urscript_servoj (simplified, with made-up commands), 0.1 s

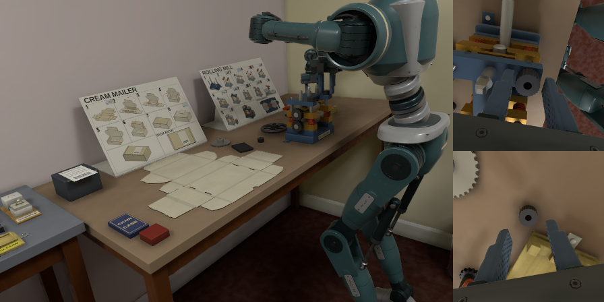R joints 87 50 -109 67 -83 70 -113, 540 -392 65, -1 1 -100, -78 -63 0, 41. L joints 98 3 -98 113 -85 80 -165, 281 -58 178, 0 0 -100, -100 6 0, 34. Torso joints 418. Base. Camera -399 1211 471, 67 -66 -34, -73 -68 -10
right: servoj([1.5140, 0.8661, -1.8959, 1.1632, -1.4471, 1.2245, -1.9745])
right: rq_move(161)
left: servoj([1.7174, 0.0585, -1.7038, 1.9763, -1.4850, 1.4032, -2.8746])
left: rq_move(176)
set_torso([0.418])
set_base([0.000, 0.000, 0.0000])

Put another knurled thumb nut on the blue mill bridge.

right: servoj([1.5036, 0.8623, -1.8995, 1.1626, -1.4572, 1.2087, -1.9677])
left: servoj([1.7171, 0.0585, -1.7037, 1.9752, -1.4848, 1.4033, -2.8763])
set_base([0.000, 0.000, -0.0003])
